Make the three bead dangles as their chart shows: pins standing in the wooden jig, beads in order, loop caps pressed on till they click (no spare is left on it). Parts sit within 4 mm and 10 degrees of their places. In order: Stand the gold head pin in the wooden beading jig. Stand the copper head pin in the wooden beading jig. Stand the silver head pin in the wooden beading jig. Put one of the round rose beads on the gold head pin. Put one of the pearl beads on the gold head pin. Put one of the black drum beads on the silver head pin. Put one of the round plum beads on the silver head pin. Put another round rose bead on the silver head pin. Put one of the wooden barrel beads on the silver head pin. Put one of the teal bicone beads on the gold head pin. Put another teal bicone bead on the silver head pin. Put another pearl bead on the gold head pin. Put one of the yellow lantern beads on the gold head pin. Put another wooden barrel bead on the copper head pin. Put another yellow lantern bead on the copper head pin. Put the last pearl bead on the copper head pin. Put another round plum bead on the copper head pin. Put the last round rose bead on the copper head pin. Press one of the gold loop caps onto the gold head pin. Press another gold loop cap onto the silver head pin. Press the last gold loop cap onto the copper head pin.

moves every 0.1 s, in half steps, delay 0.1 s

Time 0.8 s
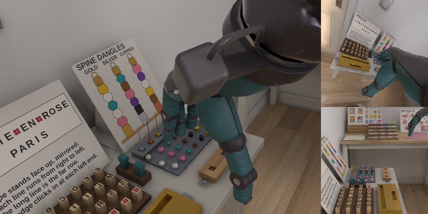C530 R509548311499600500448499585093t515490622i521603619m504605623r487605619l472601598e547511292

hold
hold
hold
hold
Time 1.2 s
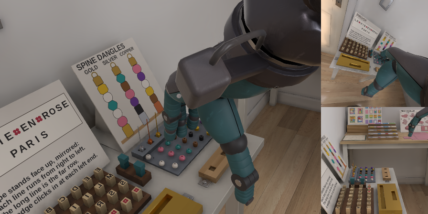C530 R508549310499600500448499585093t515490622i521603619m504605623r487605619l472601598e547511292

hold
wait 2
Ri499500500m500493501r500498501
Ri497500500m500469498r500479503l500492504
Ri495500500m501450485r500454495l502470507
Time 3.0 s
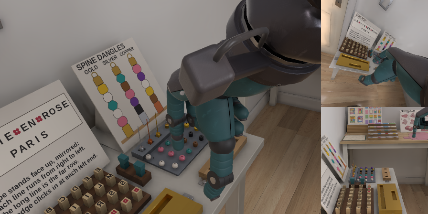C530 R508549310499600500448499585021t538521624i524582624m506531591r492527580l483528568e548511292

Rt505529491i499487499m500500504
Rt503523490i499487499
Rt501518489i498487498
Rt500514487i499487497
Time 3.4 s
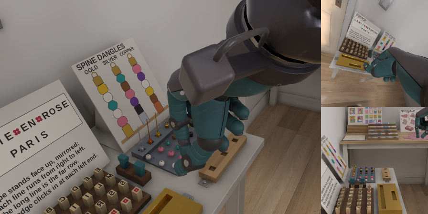C530 R508549310499600500448499585000t545555614i523566623m506532596r492527580l483528568e548511292

Rt499512487i499488497
Rt499509489i499488496
Ri499489496
Rt500503496
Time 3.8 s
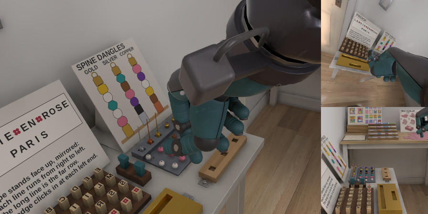C530 R508549310499600500448499585000t544569599i521550619m506532596r492527580l483528568e548511292

R502498506t501501498i499495497
Rt501501497
Rt501500498i500498498
Ri500497498
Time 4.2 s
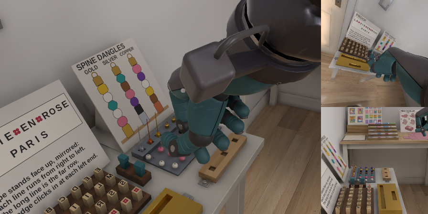C530 R508549311499600500448499585000t545571596i520544616m506532596r492527580l484528568e548511292

Rt500500498i500497497
Rt499500498i499497497
R498508521498498501500
R494520552498496501500t499500499
R490532580498492501500
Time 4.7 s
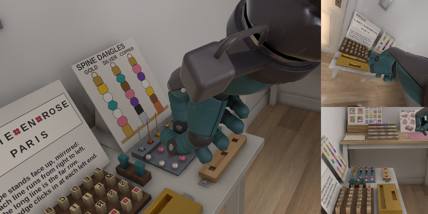C530 R508550313499600500447499585000t544571593i520539612m506531596r492527580l483528568e548512296

R486540595497490502500
R485544604496490505500
R486546608498490504500
R486544608498488504500
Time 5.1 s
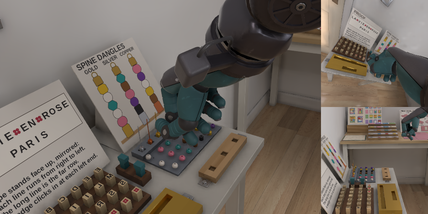C530 R504558333498600498441501581000t544571592i520539611m506531596r492527580l483528568e547520315

R485546608498488504500
R487546610498490504500
R485546608498490504500
R486546608496490505500
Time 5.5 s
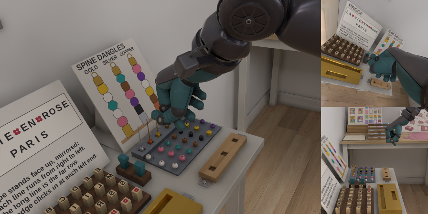C530 R502567351497600496435501576000t544571592i520539611m506531596r492527580l483528568e547526330

R485546608496490505500
R486546608498490504500
R484546609499488506500
R484544606499488506500
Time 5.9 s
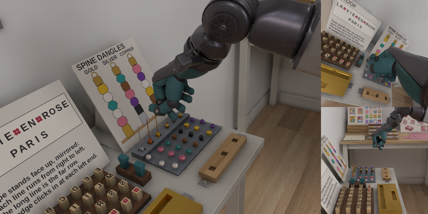C530 R498577373495600493430501571000t544571592i520539611m506531596r492527580l483528568e545534351

R485546608498490504500
R484546606498490504500
R484548609498490504500
R486546605498490504500
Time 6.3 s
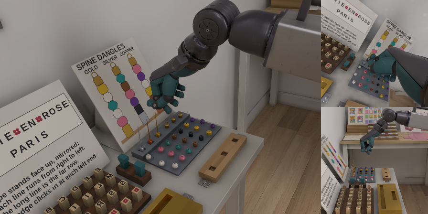C530 R495586395493599491424501565000t544571592i520539611m506531596r492527580l483528568e542542372

R486544602498490504500
R490542580498492504500
R493540550500496503500
R497530522501498502500
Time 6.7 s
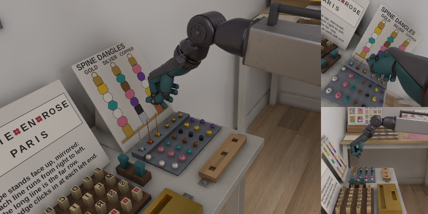C530 R491595414492599488420501560000t544571592i520539611m506531596r492527580l483528568e540550393

R500514510
hold
hold
hold
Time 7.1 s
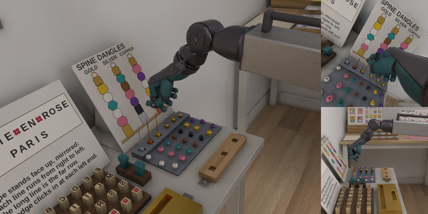C530 R491599417492599489419500559000t544571592i520539611m506531596r492527580l483528568e540553395

Rt500500501
R500500500
hold
R502498499
hold
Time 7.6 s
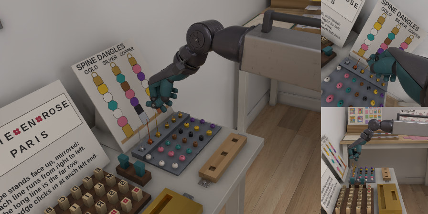C530 R491599417491599489419500559000t544571593i520539611m506531596r492527580l483528568e539554395

hold
hold
R495508504t500499501l501501500
R490518507
R492524506
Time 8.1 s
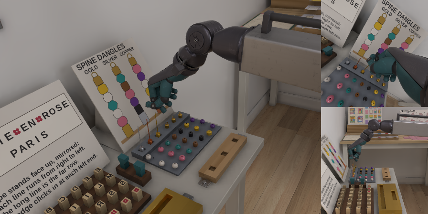C530 R490600417492599489419500559000t544571594i520539611m506531596r492527580l484529567e539554395

R498526504
R500526500t500499500l501500500
R502526499
R500522500
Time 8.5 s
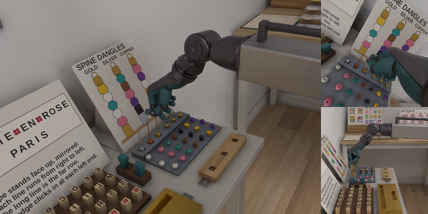C530 R489606417492599489419500559000t544570594i520539611m506531596r492527580l485529567e538560395

R500518500
hold
hold
R501500502
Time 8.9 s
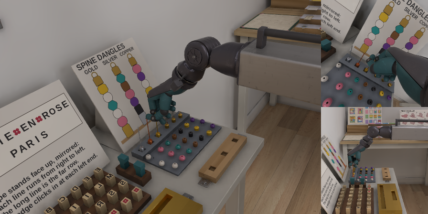C530 R489609417491599489419500559000t544569594i520539611m506531596r492527580l485529567e538562395

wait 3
Rt497502499
hold
Rt497502499
Rt497502499
Ri500499500
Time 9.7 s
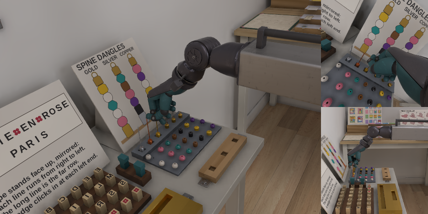C530 R489609417491599489419500559000t541571594i520539611m506531596r492527580l485529567e538562395

Rt497501500
Rt497501500
Rt497500500
Rt497499501i500501500
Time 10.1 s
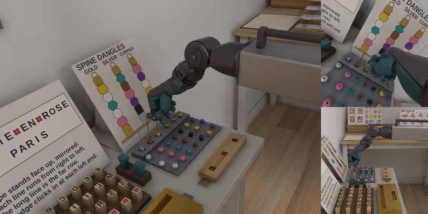C530 R489609417491599489419500559000t538572594i520538611m506531596r492527580l485529567e538562395

Rt497498501
hold
Rt497502499l499500501
R501496502t498501500i501503502
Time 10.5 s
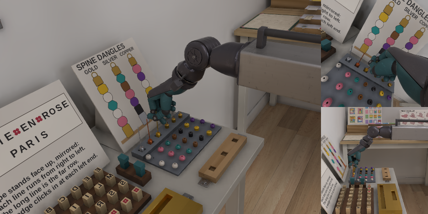C530 R489609417491599489419500559000t537570595i519538610m506531596r492527580l485529567e538562395

R501478502
R501458502l499500500
R504446499t498501499
R508446494502500499500
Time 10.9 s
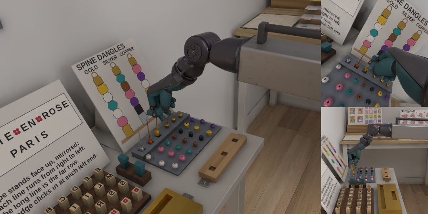C530 R489603417491599489419500559000t537570595i520539612m506531596r492527580l484529568e538556395

R524460475
R541474455503500498500
R560488433505500496500
R569494422505500496500
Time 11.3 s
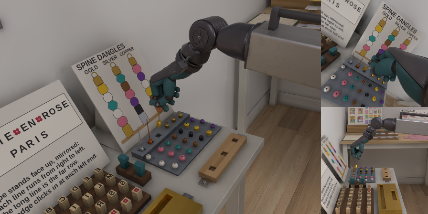C530 R495596411493599491419499559000t537571594i520540612m506531596r492527580l484529568e545550385

R574498418506500495500
R575500417505500494500
R574500415504500495500
R569502422504500495500
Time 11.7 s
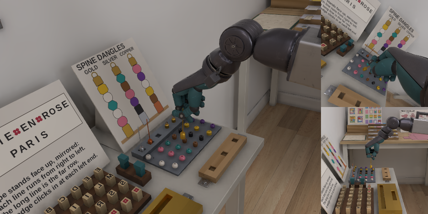C530 R509596395495600495419499559000t537571594i520540612m506531596r492527580l484529568e556550371

R555512439
R537524460502500496500
R518538481
R506542495
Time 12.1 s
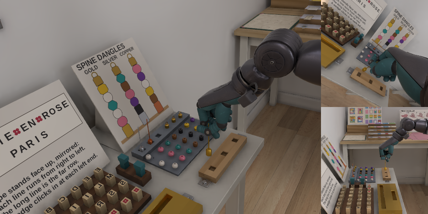C530 R520598382497600498420499559000t537571594i520540612m506531596r492527580l484529568e568553358

R501530502
hold
hold
hold
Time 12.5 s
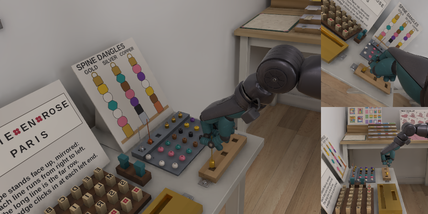C530 R521604381498600498419500559000t537571594i520540612m506531596r492527580l484529568e568557357

R500502503500500497500
R500504503505500496500
R500504503506500495500
R501504502506500495500
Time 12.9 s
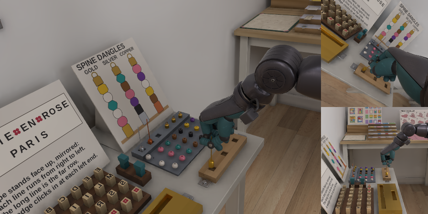C530 R521605381500600499419500559000t537571594i520540612m506531596r492527580l484529568e567557356

R501506502
R501506502503500498500
R501508502
R501510502
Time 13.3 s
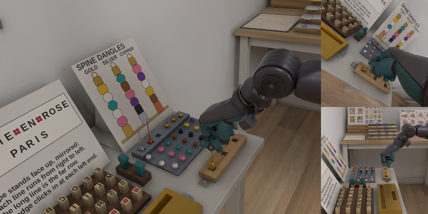C530 R521606381502600503420500559000t537571594i520540612m506531596r492527580l484529568e566558355

R501512502
R500512503
hold
R501502502
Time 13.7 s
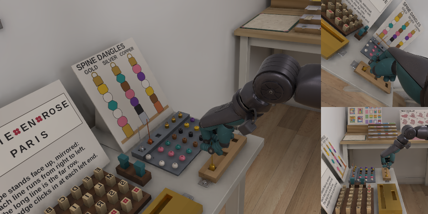C530 R521608381502600503420500559000t537571594i520540612m506531596r492527580l484529568e566560355

hold
hold
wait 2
R500502503
hold
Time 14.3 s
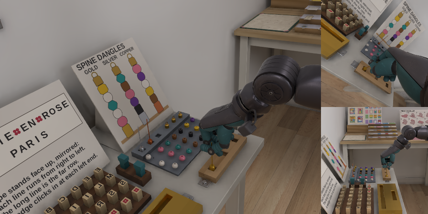C530 R521608381502600503420500559000t537571594i520540612m506531596r492527580l484529568e566560355

hold
hold
Rl498499500
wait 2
Rt508494505
Rt508492509
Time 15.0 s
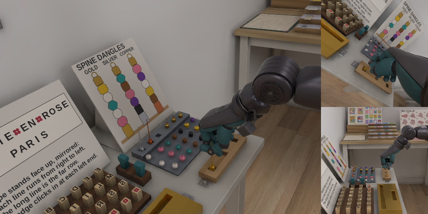C530 R521608381502600503420500559000t538570595i520540612m506531596r492527580l482528568e566560355

Rt508490510
Rt505499502
Rt502505496i500499500
Rt501507494
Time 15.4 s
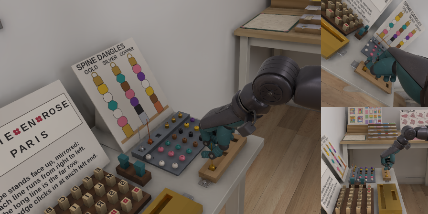C530 R521609381502600503420500559000t547563602i520541612m506531596r492527580l482528568e566561355

Rt499505495
Rt498503497
Rt498502498
Rt499502498
hold
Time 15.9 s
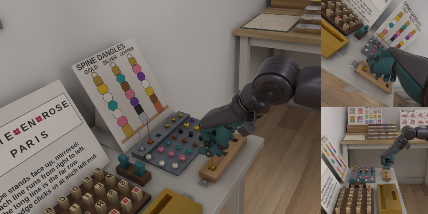C530 R521609381502600503420500559000t545571595i520540612m506531596r492527580l482528568e566561355

hold
R504486505
R506470508
R505452506
R499442506
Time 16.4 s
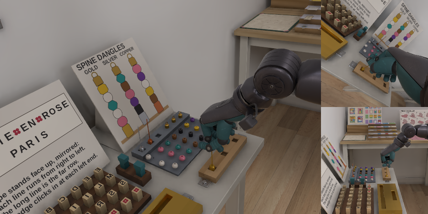C530 R522603382502600503420500559000t545571595i520540612m506531596r492527580l482528568e567556355

R490446510498498501500
R478462521497500502500
R454480539495500504500
R435494556492500506500
